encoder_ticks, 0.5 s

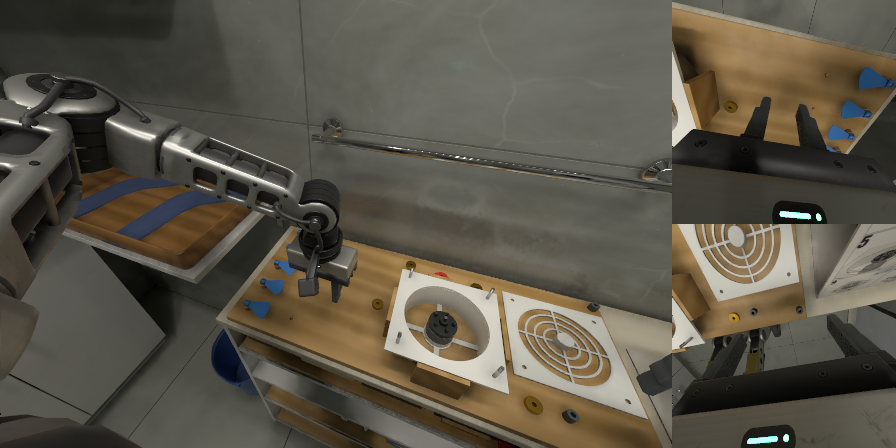R joints 117 77 -123 116 -88 82 -143, 369 -354 970, 0 0 -100, 0 -100 0, 110. L joints 101 40 -120 113 -93 65 70, 399 155 903, 4 -1 -100, 5 100 0, 35. Torso joints 438. Base. Camera 120 30 1322, 73 27 -63, 35 -94 0
3377,2927,651,3367,1051,2976,420,110,3199,2502,687,3338,987,2788,2842,35,438,0,0,2048

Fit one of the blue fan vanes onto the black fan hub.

3379,2926,652,3367,1052,2978,420,110,3212,2653,636,3402,930,2810,3423,35,437,0,0,2048
